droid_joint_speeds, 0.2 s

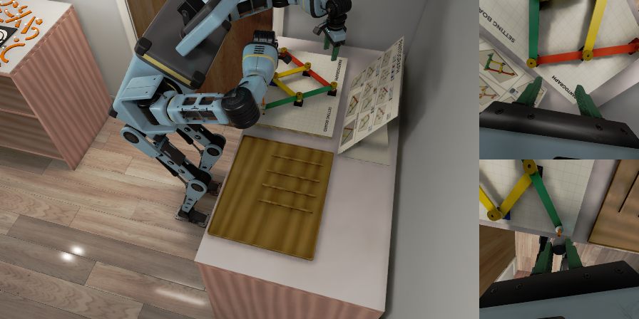R joints 140 11 -87 108 110 -90 72, 379 23 171, 0 1 -100, 42 -91 -1, 24. L joints 129 40 -81 79 -86 105 -108, 591 278 172, 0 0 -100, -54 84 0, 65. Torso joints 347. Base. Camera 652 -1076 1239, -20 56 -80, 96 28 -4

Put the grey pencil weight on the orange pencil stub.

[-0.12, 0.00, -0.10, 0.09, -0.15, 0.10, 0.05, 0.83, 0.00, 0.00, 0.00, -0.01, 0.00, 0.00, 0.00, 0.41, 0.000, 0.000, 0.000, 0.00]
